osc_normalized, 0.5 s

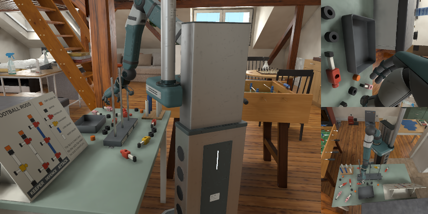R 494 286 138, 62 -20 -76, 15 98 -14, 39, tips 15 20 124, 21 74 125, 4 74 125. Base. Camera -866 516 504, 89 -35 -28, -36 -93 0

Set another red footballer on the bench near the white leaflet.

[-0.001, 0.000, -0.342, 0.000, 0.000, 0.000, 0.18, 0.000, 0.000, 0.000, 0.000, 0.000, 0.000, 0.000, 0.000, 0.000, 0.000, 0.000, 0.000]
